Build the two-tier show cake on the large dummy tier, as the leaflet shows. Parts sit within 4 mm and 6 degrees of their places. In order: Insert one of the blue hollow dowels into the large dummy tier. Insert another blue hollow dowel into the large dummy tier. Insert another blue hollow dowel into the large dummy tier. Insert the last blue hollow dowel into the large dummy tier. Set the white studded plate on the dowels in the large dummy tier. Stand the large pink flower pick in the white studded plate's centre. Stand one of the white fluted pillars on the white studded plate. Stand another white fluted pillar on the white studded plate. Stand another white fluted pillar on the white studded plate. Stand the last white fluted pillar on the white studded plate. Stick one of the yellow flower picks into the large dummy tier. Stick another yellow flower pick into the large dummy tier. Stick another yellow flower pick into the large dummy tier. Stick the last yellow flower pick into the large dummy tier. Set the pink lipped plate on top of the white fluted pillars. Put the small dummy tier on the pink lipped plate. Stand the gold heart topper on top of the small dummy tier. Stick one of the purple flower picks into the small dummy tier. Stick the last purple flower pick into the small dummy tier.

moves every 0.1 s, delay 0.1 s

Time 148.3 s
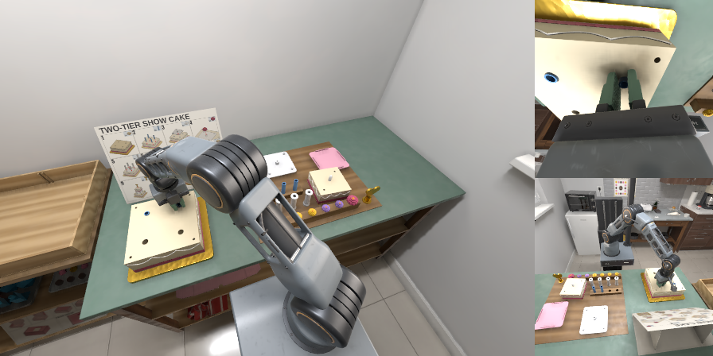C549 R423648352500600500584500554021e484560307

hold
hold
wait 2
R500497500
R500491500
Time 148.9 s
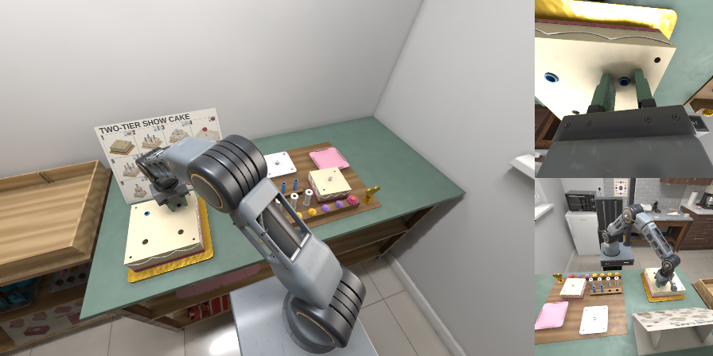C549 R423648352500600500584500554032e484560307

R504486502500501500500
R509485504500503500500
R523486508499505500500
R541489512499506500500
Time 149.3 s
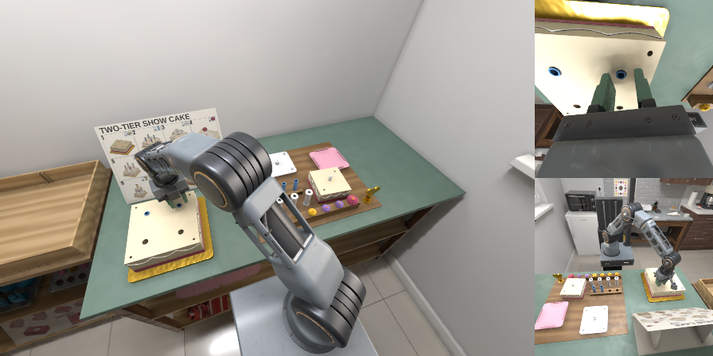C549 R426643353500600500586500552032e489557306

R552492515500506500500
R553496515500505500500
R547499512500503499500
R539500510500502499500
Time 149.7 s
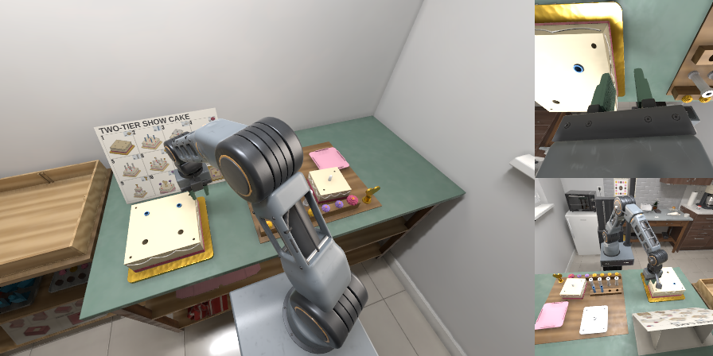C549 R448640359499600500590501545032e501550305

R531501508500502499500
R523501506
R524501506500501500500
R533501508500502500500
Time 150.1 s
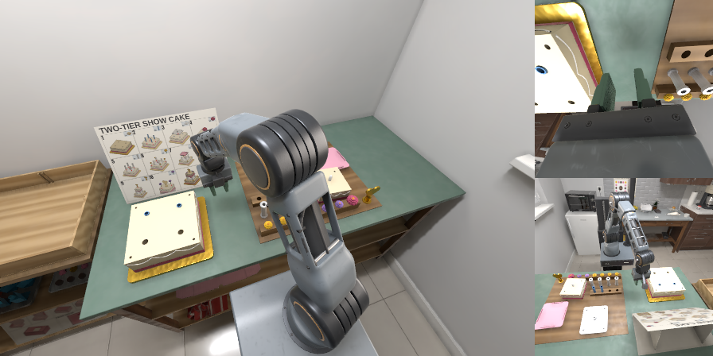C549 R461640362500600500590500543032e506547305

R545501512500503500500
R555502515500503500500
R560502515500503499500
R561502515500504499500
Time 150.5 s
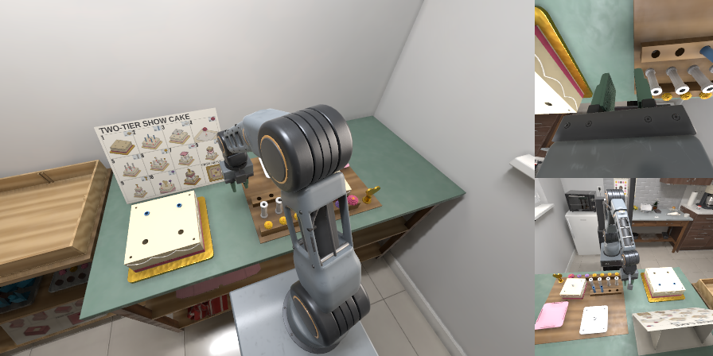C549 R482641368499600499592501539032e515545305

R557501514500504500500
R551501513500503500500
R542501511500502499500
R533500509500502499500
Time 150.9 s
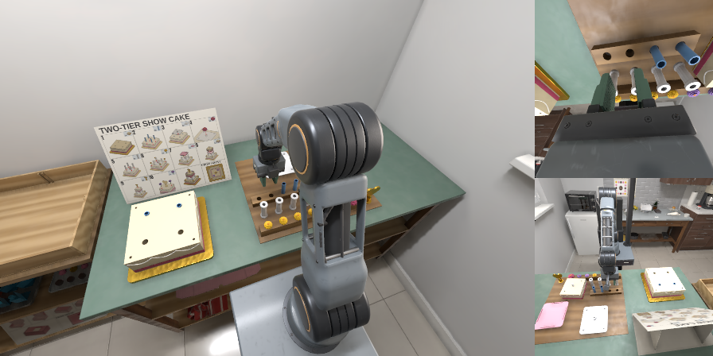C549 R506642373499600499594501534032e522544306

R524500506500502499500
R514502505
R507505504500501499500
R504507504
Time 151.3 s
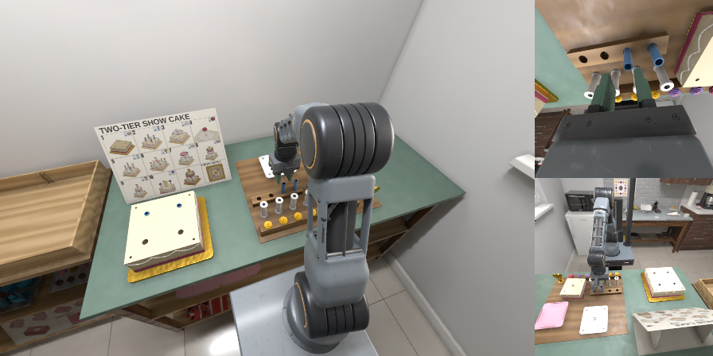C549 R515642376500600499595500532032e525545308

R502506502501501500500
R501503501
hold
hold
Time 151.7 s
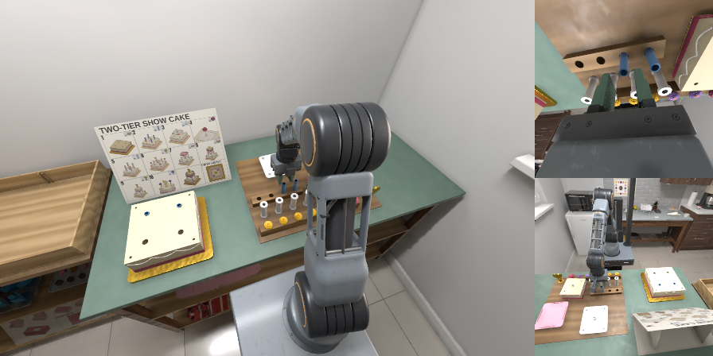C549 R516644377500600500595500531032e525545309

hold
R499506500
R499512500
R499514500
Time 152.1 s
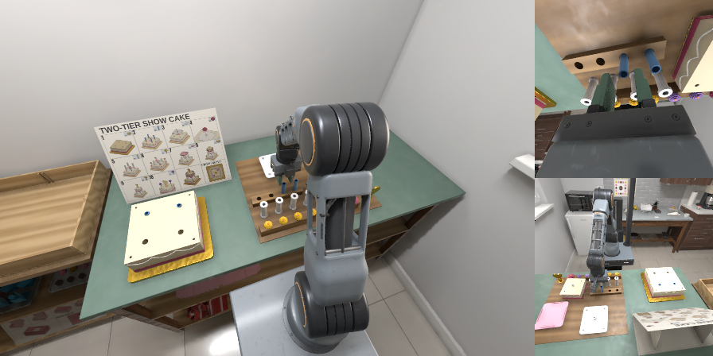C549 R515647377500600500595500531032e524546310

R500512500
R500509500
R500506501
hold
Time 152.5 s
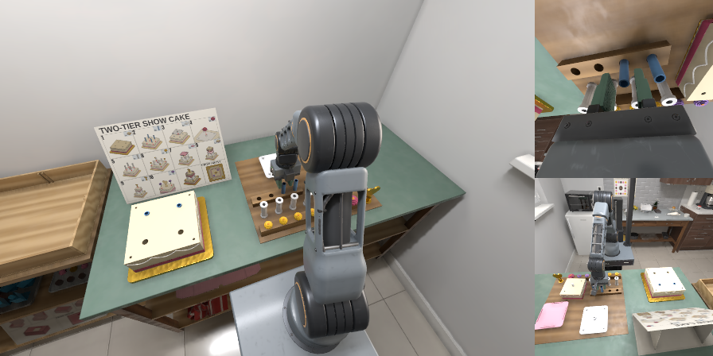C549 R515651377500600500595500531032e524548313

R500500500
hold
hold
R500500500500499500478
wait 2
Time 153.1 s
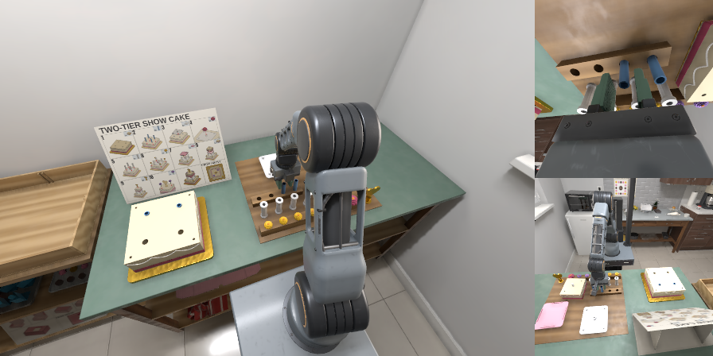C549 R515651377500600500595500532032e524548313

hold
hold
hold
hold
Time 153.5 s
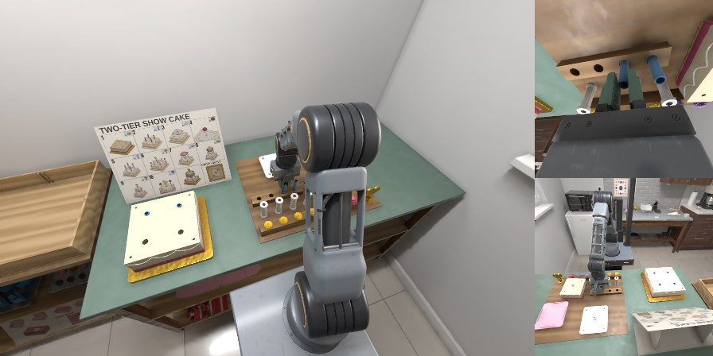C549 R515651377500600500595500532015e524548313

hold
R500498500500500500495
R500492500500500500504
R500486500
R500483500
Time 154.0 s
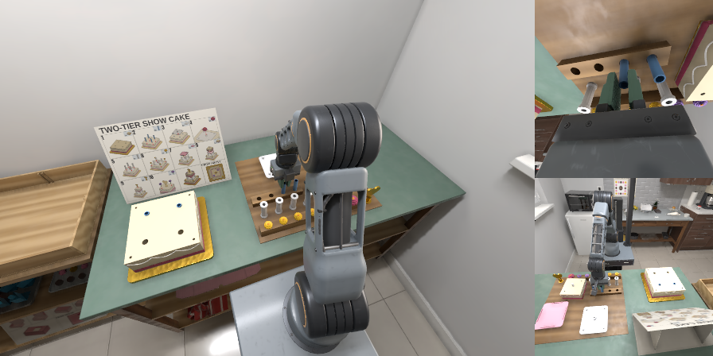C549 R515649377500600500595500532015e524546311

R499482499
R492482496
R482483492500499500500
R468483484500497500500
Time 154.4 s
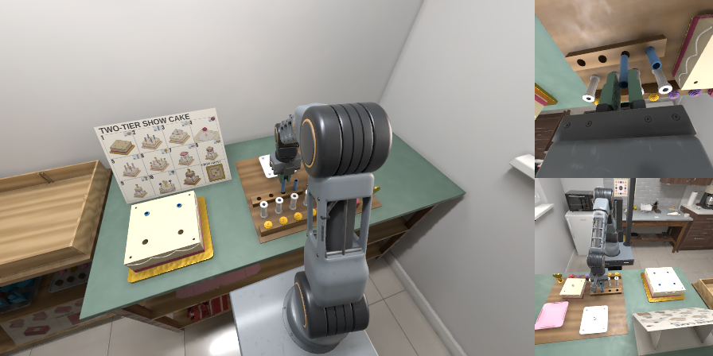C549 R513641376500600500595500532015e524544306

R457484477500496500500
R454486475500496500500
R457489477499496501500
R465493481499496501500
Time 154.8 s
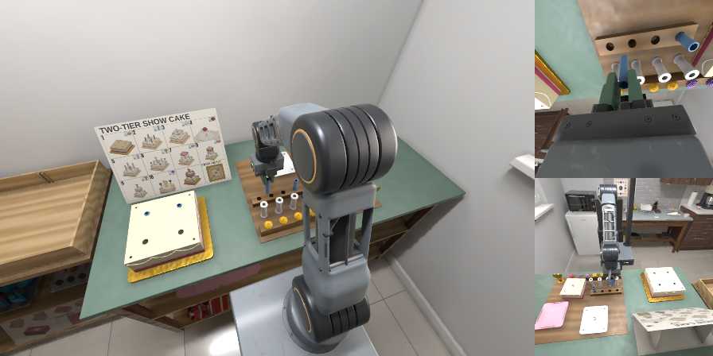C549 R493634365500600500593500538015e520541298

R472495485
R479497489500498500500
R482497491500498500500
R476496487500497501500
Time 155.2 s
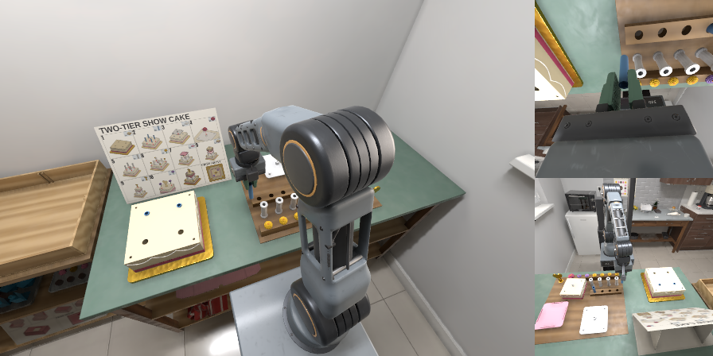C549 R482632360500600500591499541015e518541295

R466495482500497501500
R456494476500496500500
R450493472499494500500
R447492470499494500500
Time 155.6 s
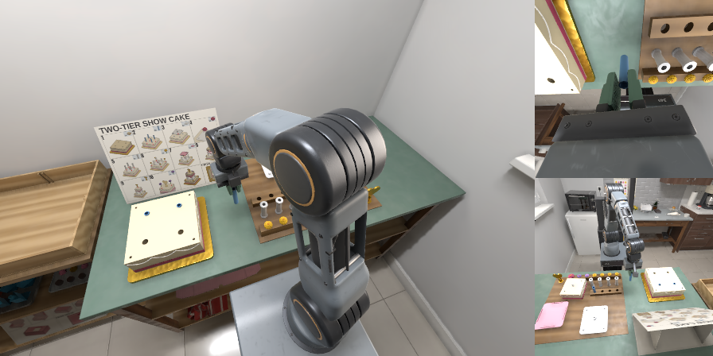C549 R464629350500600500588500547015e513541293

R446492470500494500500
R446493470500494501500
R447494470499494501500
R452495472499494501500
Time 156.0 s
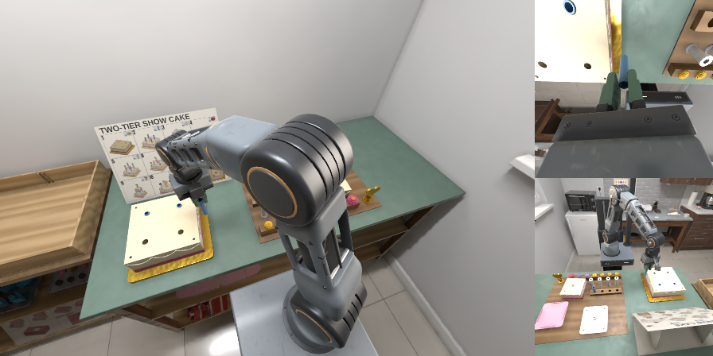C549 R443626338500600501584500554015e504543291

R457497475500495500500
R465498480500496500500
R472498484500497501500
R480499489500497501500
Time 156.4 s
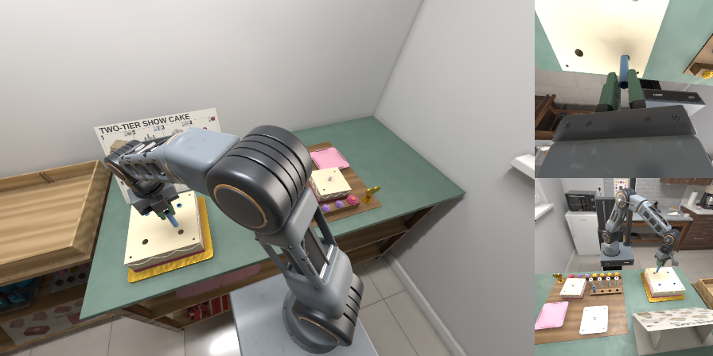C549 R425625327500600501580500560015e496547291

R484500491
R479501488499497500500
R473501485500496500500
R472504486500497500500
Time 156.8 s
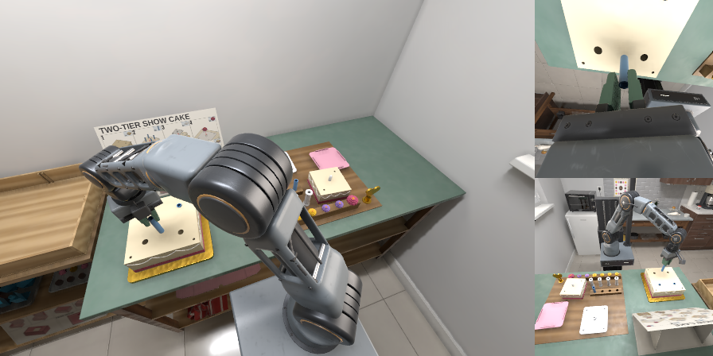C549 R415625322500600500577500564015e489550290

R476507489500498501500
R483507495500498501500
R490506498
hold
